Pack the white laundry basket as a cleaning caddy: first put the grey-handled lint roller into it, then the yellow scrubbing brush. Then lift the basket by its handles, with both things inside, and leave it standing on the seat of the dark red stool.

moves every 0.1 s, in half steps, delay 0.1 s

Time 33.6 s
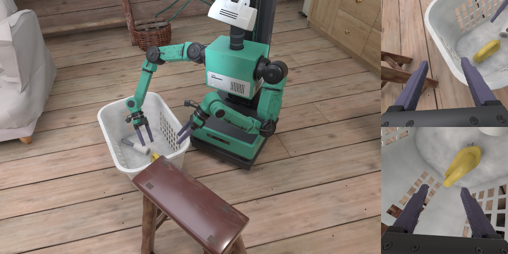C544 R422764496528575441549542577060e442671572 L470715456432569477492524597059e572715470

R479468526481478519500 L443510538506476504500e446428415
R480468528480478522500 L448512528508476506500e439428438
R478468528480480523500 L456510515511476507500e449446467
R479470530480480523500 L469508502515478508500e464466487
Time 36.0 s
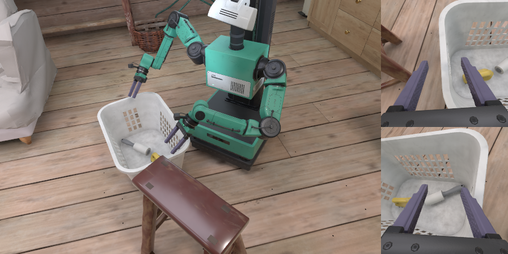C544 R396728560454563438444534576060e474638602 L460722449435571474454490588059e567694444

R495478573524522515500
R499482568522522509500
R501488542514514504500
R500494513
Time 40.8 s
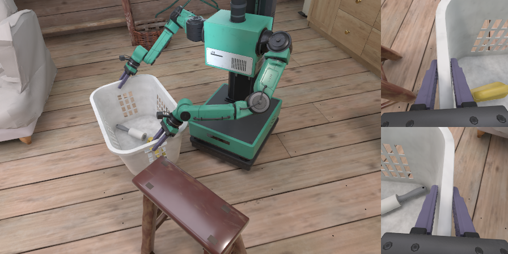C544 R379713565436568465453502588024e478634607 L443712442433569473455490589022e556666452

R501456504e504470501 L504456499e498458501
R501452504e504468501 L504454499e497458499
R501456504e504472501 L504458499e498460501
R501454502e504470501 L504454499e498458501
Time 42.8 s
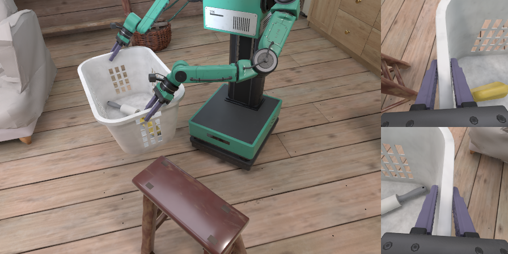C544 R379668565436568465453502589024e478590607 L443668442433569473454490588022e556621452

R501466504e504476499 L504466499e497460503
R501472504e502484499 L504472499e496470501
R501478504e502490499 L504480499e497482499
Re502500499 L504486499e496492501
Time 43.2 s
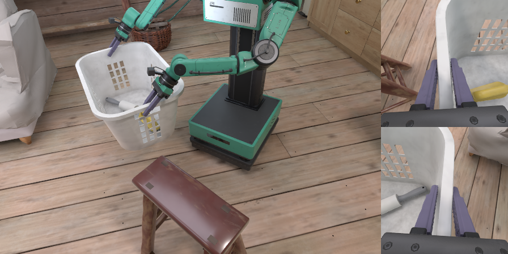C544 R379662565436568465453502589024e478583607 L443662442433569473454490588022e556614453

L504490499e496496501
hold
hold
R502464499 L505466496
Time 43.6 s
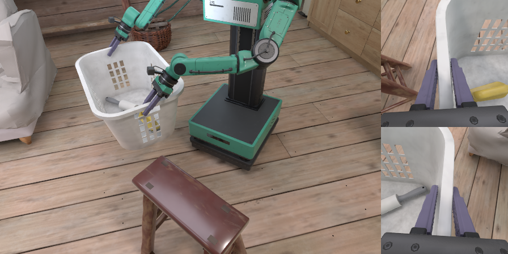C544 R379662565436568465453502588024e478583606 L443662442433569473454490588022e556613453

R501436496506500504500 L508436491
R501416483 L511416484496498501500
R497404472506496506500 L517408475496496501500
R496404457506494506500 L522408465496494501500
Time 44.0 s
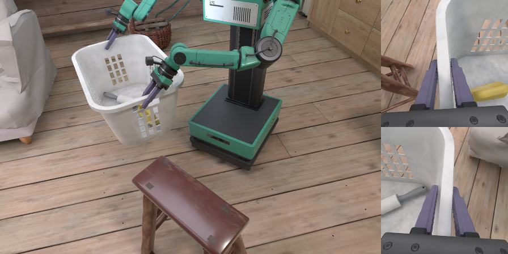C544 R379649562437569464453502588024e478573607 L444649439434570473453490588022e557610449

R498412444504494507500 L527414455496494501500
R499420433504492507500 L531422447494492502500
R499426427504492507500 L537428446496492499500
R501434422504490505500 L542434442496492499500
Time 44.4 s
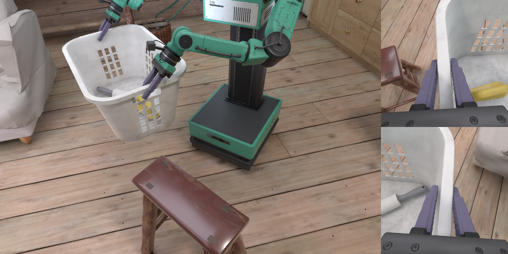C544 R378632548438569461448502586024e475558604 L450632429435569469449490585022e560604444

R504438418504490507500 L543440439496490499500
R506440416504490507500 L544444437496490499500
R508444415504490505500e473496484 L545448439496490499500
R509448415504490505500 L547450438496490499500
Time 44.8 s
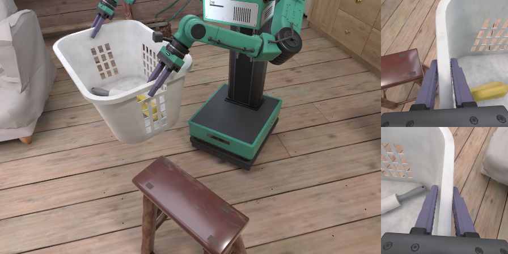C544 R379620529441569457442501582024e470551599 L459620416437570465443489581022e566599439

R509450413502490506500 L549452437494490500500
R511452412502490506500 L549454437494490500500
R513452411502490506500e456526477 L551456437495490497500
R514456411502490506500 L551458437495490497500
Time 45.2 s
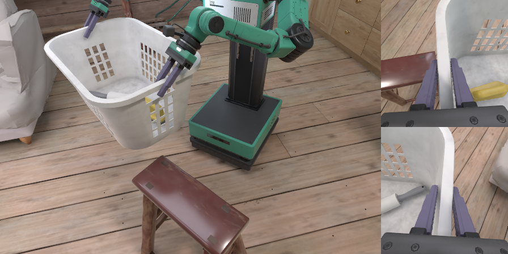C544 R381612511444569454437501578024e462552594 L468612403439569461438489578022e572595436

R514456411502490506500 L551460439495490497500
R517458412502490506500 L553462438495490497500
R518458410500490506500 L553462438495490497500
R518460410500492506500 L553462438495490497500
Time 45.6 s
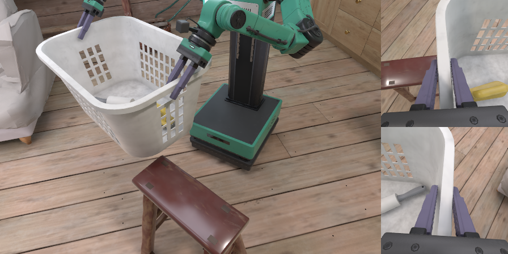C544 R385604488448569450431500572024e451561587 L480604387443570457432489573022e578591434

R519462411500492506500 L556464439495490497500
R521464411499492504500 L556464439495490497500
R521464413499492504500e466568399 L556466441495490497500
R523464412500492506500 L558466439495490497500
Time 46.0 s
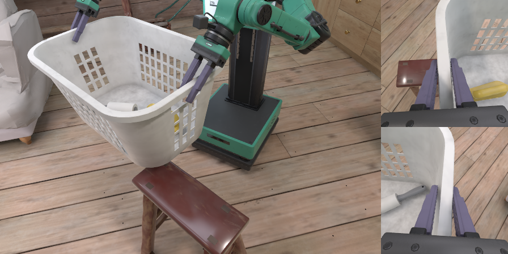C544 R389597467452569446426501567024e440578570 L491597374446570453427489568022e581587432

R523464412500492506500 L558468439496490499500
R525468411500492506500 L558470441495490497500
R525472411500492506500 L559472442495488497500
R525472411499492504500 L559472442495490497500
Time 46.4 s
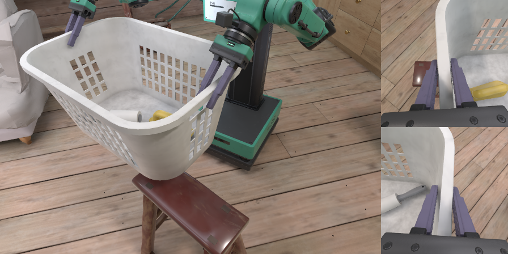C544 R394591446456569443421500561024e437585547 L503591360449569449423489562022e583583432

R528474413499492504500 L559474442495490497500
R528476413500492506500 L559478442495490497500
R530482412499492504500 L559482442495490497500
R530486414501492504500 L559486444497490497500
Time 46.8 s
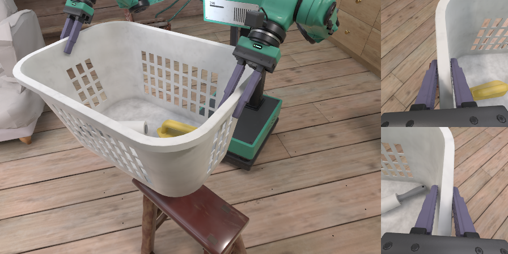C544 R401587425460568439417501556024e440583527 L515587347453569445418489557022e584578431

R530492414501492504500 L559492444497490497500
R531502416502494506500 L558502447495490497500
R532516420502494506500 L557516449495490497500
R528538432502494506500 L551536456495490497500
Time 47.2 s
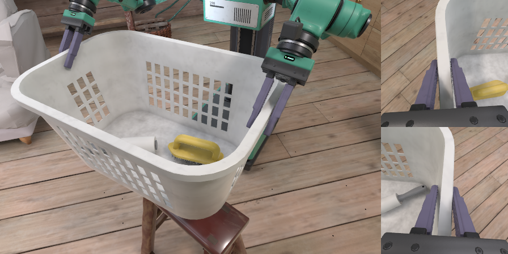C544 R409588404464568436413501550024e449578510 L528589333457569443415489551022e582572431

R522556446501496504500 L541554465
R513570468503498503500 L527566480496496495500
R505574490 L513572494
R499564504 L505560503496498495500
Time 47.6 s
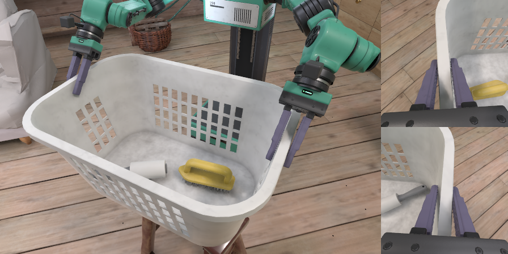C544 R414603391466568435412501547024e458579500 L535603326459569441413489548022e580572431

R497548511 L503546508
R498534513 L503530508497500497500
R497524511 L503520508
L501506508
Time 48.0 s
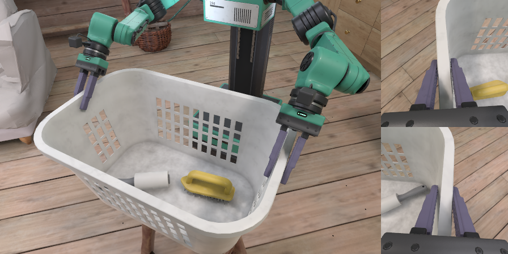C544 R414613391466568435412501547024e459585501 L536614326459569440413490548022e581579431

R495506510
L499500503
hold
hold
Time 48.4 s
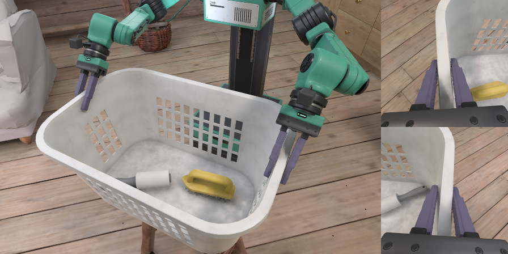C544 R414614392467568435411501546024e459585500 L536614326459569441413489548022e581579431

R496506506502502506537 L499502503497498497538
hold
hold
R497500503499502504500
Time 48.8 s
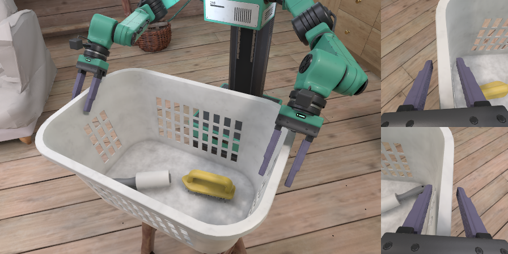C544 R413615392466569436411500547059e459585500 L536615326460569440412490547057e581579431

R502494506 L504492505497500499500
R508480518 L511478515
R515462531 L518460530
R520446546 L527444544
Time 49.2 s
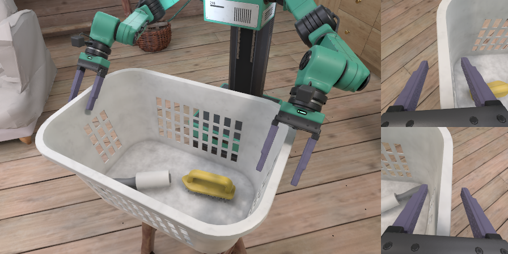C544 R414612394464568436412499547061e457586502 L537612328461569439412492547060e584581431

R527434554 L532434551
R528428558 L533428554e550502511
R527426556 L535426554
R526430552 L534428550
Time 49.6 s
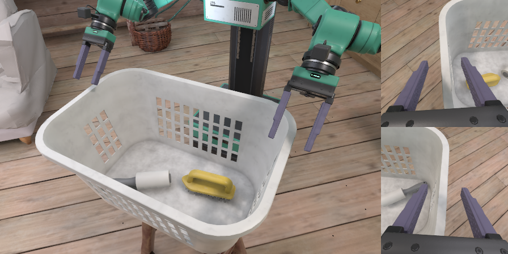C544 R420598406464567435412498547061e449587512 L544598338461568439412492547060e598584434

R524440547 L529436543
R515464531 L517462526
R504488511 L506486511
hold
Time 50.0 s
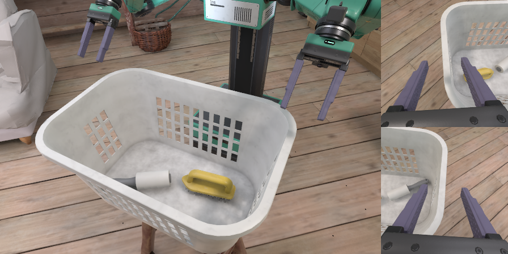C544 R424587414464568435412498547061e445584516 L549587346461569439412492547060e605581436

hold
hold
R501496504
R501496504 L499496504
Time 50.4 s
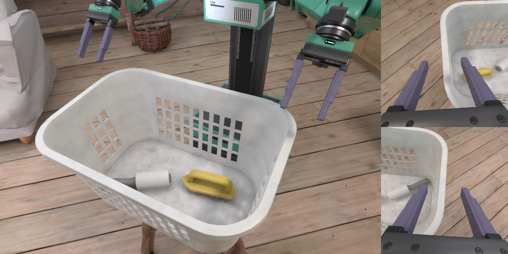C544 R424587413465568436412498547061e445584516 L549587345460569439412491548060e605581436

R502496506 L499496504
L499496504
hold
hold
